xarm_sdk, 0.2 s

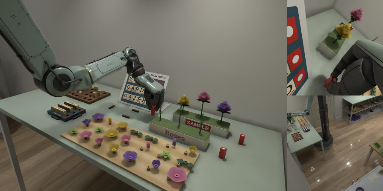R 594 228 57, 2 -2 -100, 75 -66 3, 1, tips 19 41 148, 21 70 150, 8 52 78, -13 50 70. Camera 351 -544 445, 22 90 -38, 97 -23 3
arm.set_servo_cartesian([593.7, 227.9, 56.9, 178.5, 0.0, 48.6])
arm.set_gripper_position(10)
arm.move_thumb(19.2, 40.6, 148.2)
arm.move_index(21.4, 70.0, 150.0)
arm.move_middle(8.3, 52.1, 78.1)
arm.move_ring(-13.3, 49.6, 69.9)

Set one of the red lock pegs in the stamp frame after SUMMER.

arm.set_servo_cartesian([593.8, 227.9, 56.6, 178.5, 0.0, 48.6])
arm.set_gripper_position(0)
arm.move_thumb(21.5, 55.1, 144.4)
arm.move_index(23.6, 56.2, 145.0)
arm.move_middle(8.3, 53.2, 76.6)
arm.move_ring(-13.3, 50.5, 68.0)
